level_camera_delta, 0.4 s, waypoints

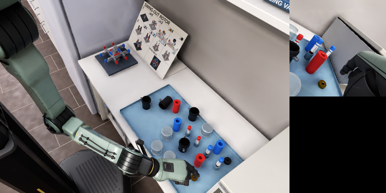R 127 871 274, 29 95 -6, 96 -29 0, 82, tips 20 -13 147, 20 125 148, 8 52 89, -13 48 80. Base. Camera 949, -1 79 62, 100 2 0

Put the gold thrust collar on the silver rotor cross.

R554520510508524522473t500518501i500479502m500500499r500500500 B500500500
